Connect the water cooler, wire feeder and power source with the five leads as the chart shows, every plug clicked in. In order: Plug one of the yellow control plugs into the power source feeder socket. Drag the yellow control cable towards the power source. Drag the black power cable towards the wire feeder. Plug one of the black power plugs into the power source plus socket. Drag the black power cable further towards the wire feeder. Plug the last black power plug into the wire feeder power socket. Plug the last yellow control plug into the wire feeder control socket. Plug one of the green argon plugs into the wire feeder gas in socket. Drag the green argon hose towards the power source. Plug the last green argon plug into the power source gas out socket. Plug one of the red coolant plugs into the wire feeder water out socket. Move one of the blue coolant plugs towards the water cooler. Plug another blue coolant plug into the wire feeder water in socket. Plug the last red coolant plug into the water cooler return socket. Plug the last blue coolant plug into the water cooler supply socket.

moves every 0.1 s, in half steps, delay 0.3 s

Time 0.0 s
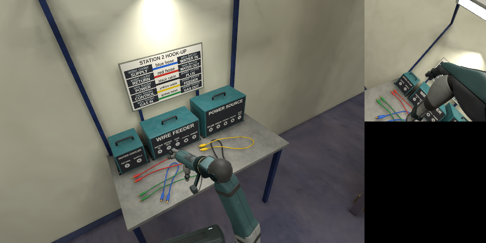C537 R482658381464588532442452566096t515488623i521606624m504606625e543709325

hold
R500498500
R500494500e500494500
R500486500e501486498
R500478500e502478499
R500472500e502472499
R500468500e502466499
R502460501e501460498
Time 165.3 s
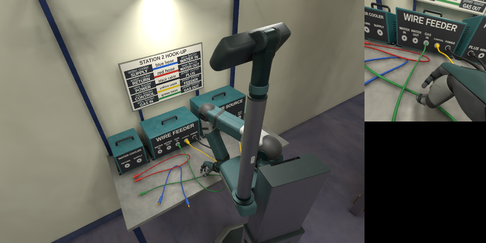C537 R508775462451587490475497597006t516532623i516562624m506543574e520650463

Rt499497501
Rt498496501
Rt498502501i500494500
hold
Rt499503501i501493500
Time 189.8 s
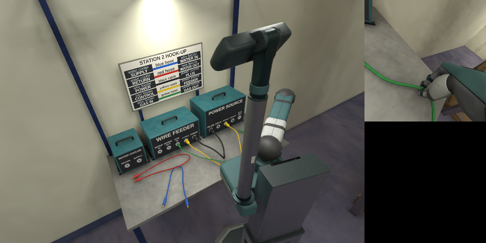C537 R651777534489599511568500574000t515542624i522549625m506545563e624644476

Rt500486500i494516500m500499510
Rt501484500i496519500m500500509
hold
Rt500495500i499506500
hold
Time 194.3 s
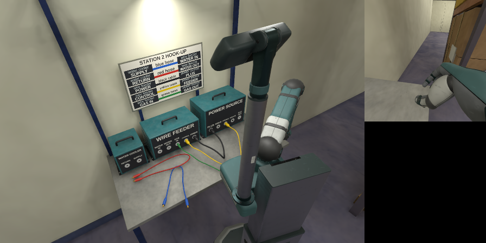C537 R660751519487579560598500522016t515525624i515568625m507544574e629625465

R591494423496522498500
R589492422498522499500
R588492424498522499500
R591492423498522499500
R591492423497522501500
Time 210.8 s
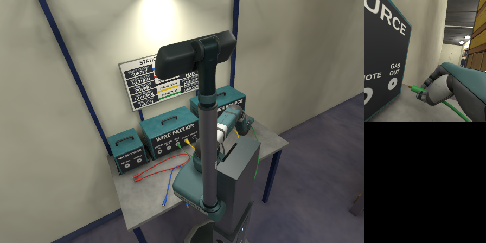C537 R611760581507567574576448539003t516534624i516559626m507545562e560670485

Rt501515495i503485494
Rt500515495
hold
hold
hold
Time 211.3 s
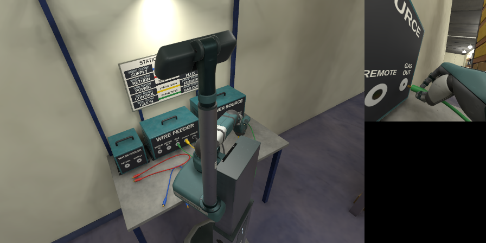C537 R608761586509565576571442541003t518533624i517558626m507545562e557677485

hold
hold
hold
R495500504498500504500
R494500508498500508500
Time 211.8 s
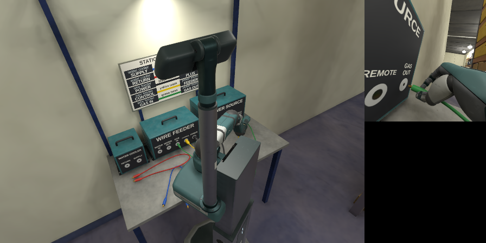C537 R608761586509565576571442541003t518533624i517558626m507545562e557677485

R494500512497500510500
R495500511495500509500
R495498511496500507500
R495498509496500507500
R495498511496500507500
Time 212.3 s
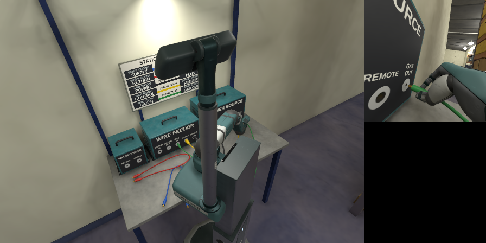C537 R607762588505567574574448542003t518533624i517558626m507545562e557676486

R495498513496500507500
hold
R497498505499500502500t503517494i502484494
Rt503520493i502481493
Rt504523491i503478491
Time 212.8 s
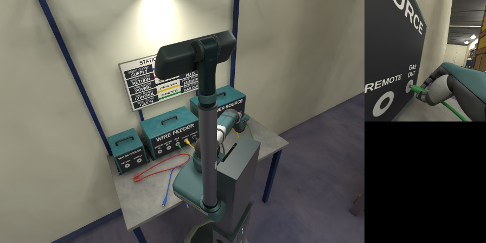C537 R606761591501569572577454543003t517533624i517558625m507545562e556676486

R498500504501498498500t504528489i505474488
R498498504503496486500t505531487i506472486
R495498504505494473500t505532485i506470484
R495498506503494477500
R494500508
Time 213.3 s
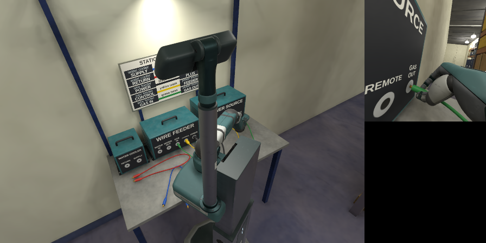C537 R605761591502569573575451544002t517534624i516558625m507545562e556676486

R491500513
R490500515502498501500
R489500517
R486502518500498500500
R486502518
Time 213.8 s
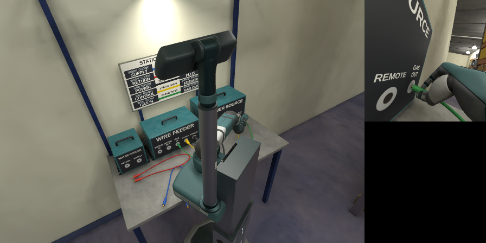C537 R605761592507567574569443545002t517534624i516558625m507545562e555679486

R487502516501498498500
hold
Rt503530486
hold
hold
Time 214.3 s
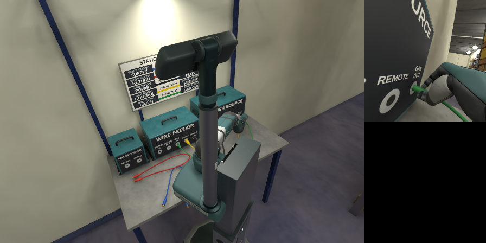C537 R604761593507567574569443545002t516535624i516559626m507545562e554680486

R495502506
R498502499498500499500
R500500496
R500500496
R497500496500500500500
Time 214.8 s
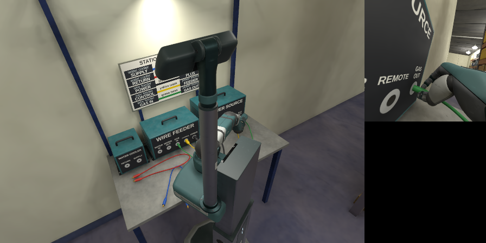C537 R604761593507567574568443545002t515535624i516559626m507545562e555680486

R499500497
hold
R499500497
Rt501523490i504476489
Rt500508497i501491497
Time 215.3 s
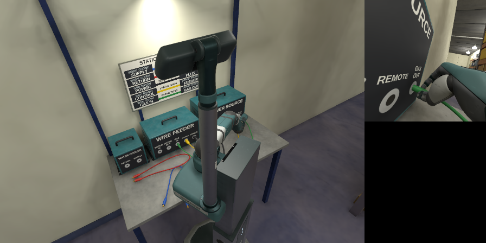C537 R604761593507567574569443545002t516535624i516558626m507545562e555679486

Rt500499500i499501500
Rt499497500i498503500
R496500498t499496500i499505500
Rt499490500i500510499m500499505
Rt499492500m500499504
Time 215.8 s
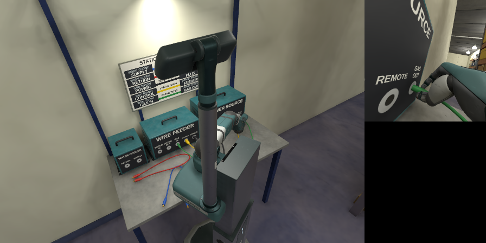C537 R604761593507567574569443545006t517532624i516561626m507545562e555679486

Rt499495500i500505500m499499507
Rm499500506
Rm500500506
R499498497m500500504
R500482487t500501500
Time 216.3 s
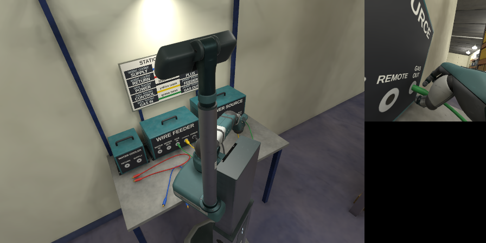C537 R604761592507567574569443545018t515524624i515570625m506543570e555679486

R500462473500502500500m500500502
R501444458500504500500
R498438447
R473448443498502504500
R442464441497498505500
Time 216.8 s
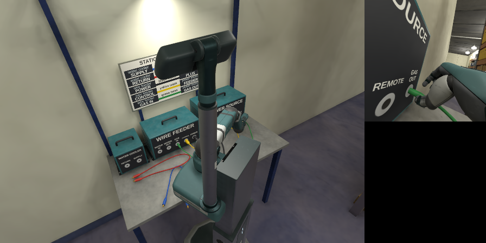C537 R604754587508567574569443544017t515525624i515570626m506543574e557668487

R416484444498494508500
R405496449497492510500
R401504452495490509500
R400504454495490509500
R398502453495490509500
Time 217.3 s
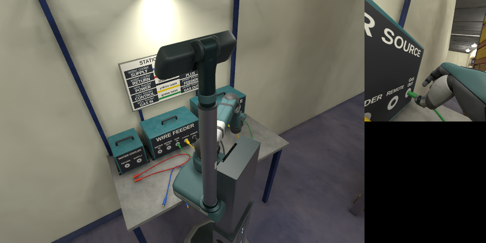C537 R589746572503568573571447547017t515525624i515570626m506543574e554647487

R396502454497488510500
R396504454496488507500
R396504454496488507500
R398504453495486509500
R398504453495486509500
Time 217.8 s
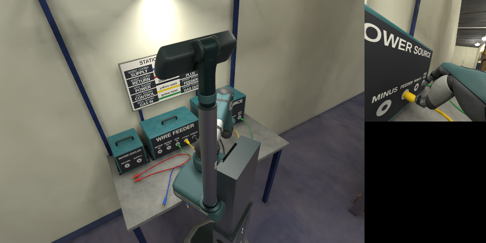C537 R564747559492571570570454555017t515525624i515570626m506543574e545639488

R396504454495486509500
R396504454495484509500
R398504454494484508500
R398504453495482506500
R398502453495482506500
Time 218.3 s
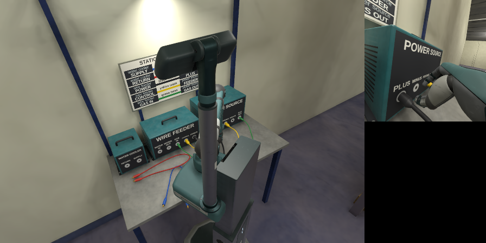C537 R539748546478572566565461565017t515525624i515570626m506543574e534635491

R398502453494480508500
R398504454494480508500
R398504454495478506500
R398504453495478506500
R398502453492478507500
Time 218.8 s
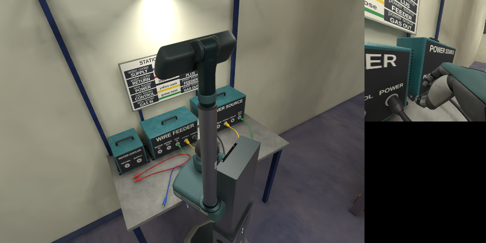C537 R513749533464574557556468576017t515525624i515570626m506543574e519634492

R398502453492476507500
R398502453493476505500
R398502453493474505500
R398502454494474504500
R398502454494474504500
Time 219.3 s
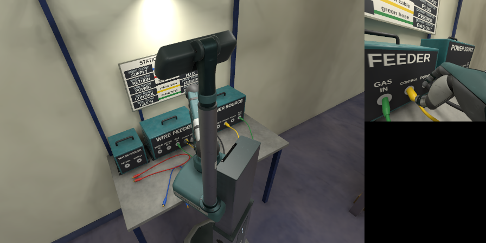C537 R487749520450575544541476588017t515525624i515570626m506543574e501633491

R398504453491474504500
R398504450491474504500
R398502450492472503500
R398502453490472502500
R398502453490474502500
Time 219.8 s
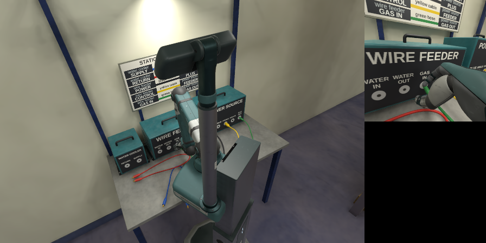C537 R462750507440575526520483596017t515525624i515570626m506543574e482632485

R398502453492474503500
R397502452493474501500
R397502452491476500500
R398500453491476500500
R399502451491478500500
